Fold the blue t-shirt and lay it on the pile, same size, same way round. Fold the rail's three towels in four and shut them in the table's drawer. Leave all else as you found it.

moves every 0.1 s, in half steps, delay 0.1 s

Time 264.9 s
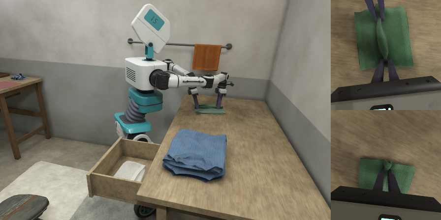C522 R613655649495600500506500400013e572585589 L571655646530596502505500400014e508580705

R500510498
hold
hold
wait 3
R500502498 L500500502
R500496498 L500494502
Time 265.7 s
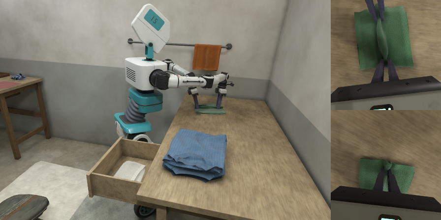C522 R613656649495600500506500400013e572585589 L571655646529596502505500400014e507580705

R502488498 L500486502
R502480498 L500480502
R500474498 L500476502
R500472500 L498472500
R500466500 L498464500
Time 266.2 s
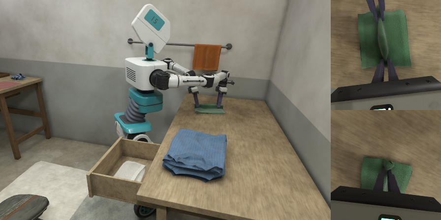C522 R613651648495600500506500400012e572583588 L571651646529596502506500400012e507578705

R500458500 L500458500
R502450500 L500452500500500500500
R502446500 L500444500
R502440500 L498440500
R502438500 L500438500
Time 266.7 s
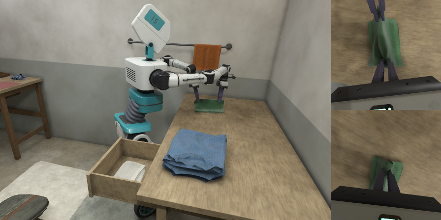C522 R614639649494600500506500400012e572577589 L571638646529596502506500400012e507571705

R502438500 L500438500
R500438500 L498438498
R494438500504502498500 L492438500504500500500
R484438499508502498500 L482438499508502500500
R472436496508502500500 L472436498508502500500
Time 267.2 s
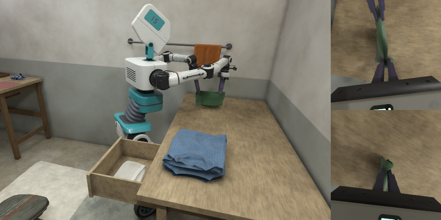C522 R613622649495600501505501400012e571568590 L570621646529596503506501400012e506563704

R462434496508502502500 L462436500510502501500
R458436495510502501500 L456436501510502501500
R456440493510502501500 L456440499508502502500
R460450494510502503500 L460448500508502502500
R468458498508502502500 L468460500510502501500
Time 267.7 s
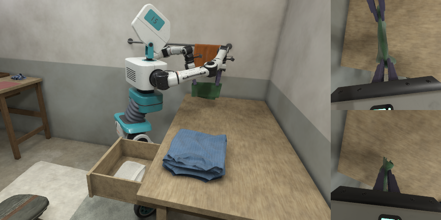C522 R602603647495599511503511401012e574561576 L559602646529595511503510401012e502549703

R484478499 L482478499
R494494500502500500500
R500502500 L500500500
hold
hold
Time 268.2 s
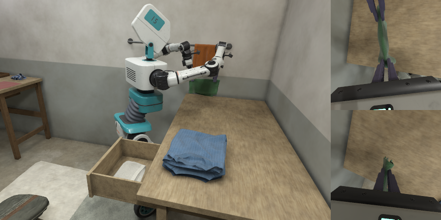C522 R599598647494599514502514401012e574560574 L556598646529595514503514401012e501547702

hold
hold
hold
hold
hold
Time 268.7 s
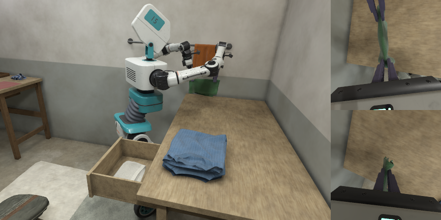C522 R599599647494599514502514401012e574560574 L556598646529595514503514401012e502547702

B500500498
B500500493
B500500487
B500500480
B500500474
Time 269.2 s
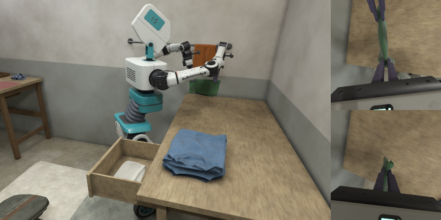C522 R600599644495599514500514401012e573560572 L557598644529595513501514401012e503547701

R502500498 B500500469
B500500464
L500500498 B500500459
R500500498 B500500453
B500500448
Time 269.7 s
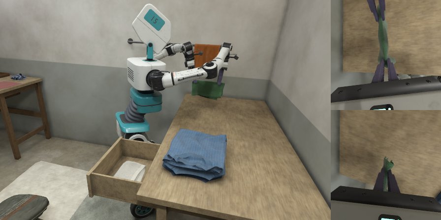C522 R603599626496599514488514402012e568561558 L561598631531595510488514402012e515547694

B500500444
B500500440
B500500436
R500498498 B500500432
B500500429
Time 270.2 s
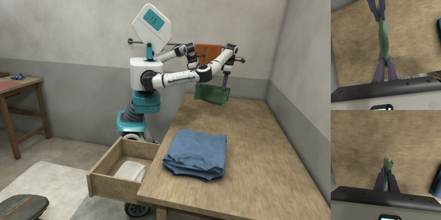C522 R604599594500599515466514407012e554561535 L564598608532595503467514407012e533547680

B500500426
R500500500 B500500424
B500500421
B500500419
B500500418
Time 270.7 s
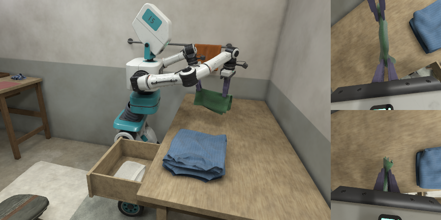C522 R594598553504599514441514420011e530561510 L560598578532595493441514420012e551547656

B500500417
L498500500 B500500416
B500500416
B500500417
B500500418
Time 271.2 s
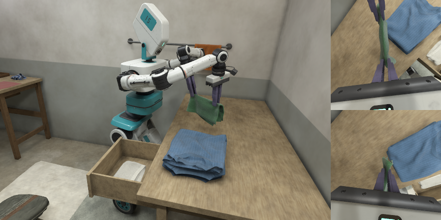C522 R570599512508599512419514443011e495561493 L545598548528595484419514443012e561547624

B500500418
R500500500500502500495 B500500419
R500500498500502500495 B500500422
R500500500500500500495 B500500424
B500500427
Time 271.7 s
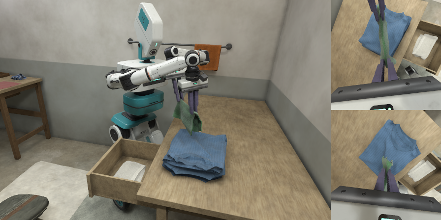C522 R535599483512599509405514472009e458561487 L522598524522595476405514471011e562547591

B500500430
B500500433
B500500437
B500500441
B500500445
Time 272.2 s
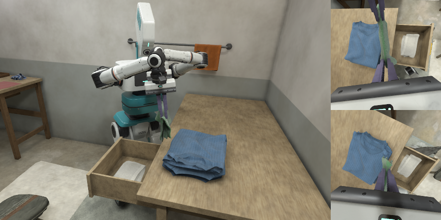C522 R499599467514599506401514497008e426561492 L498598510514595471401514497011e554547565

B500500450
B500500455
L502498500 B500500460
R502500500 B500500465
B500500470
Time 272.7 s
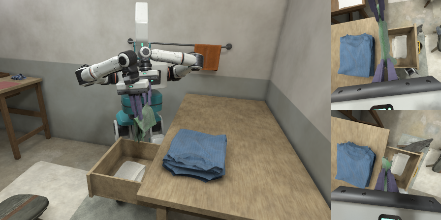C522 R473599462515599503402514516008e405561500 L479598505509595469402514516011e544547548

B500500476
B500500482
R502498500 L502500502500500500495 B500500488
L502500502502500500495 B500500494
L502500500502500500495
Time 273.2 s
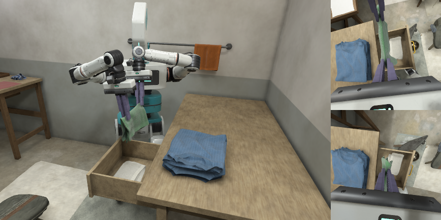C522 R461599462515599502404514524008e397561505 L471598503506595468404514524010e539547541

R500500498
hold
hold
hold
hold
